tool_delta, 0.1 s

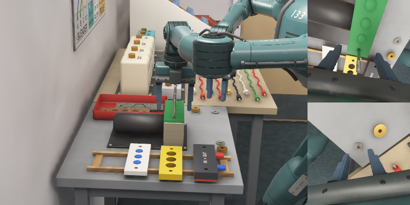R 219 565 1607, 0 100 0, -84 0 55, 40. L 65 502 1342, -1 100 0, 100 1 -5, 74. Base. Camera 626, 1 35 94, 100 -1 0

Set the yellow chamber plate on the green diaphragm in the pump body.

R500500500 L451499510499500500500 B500500500
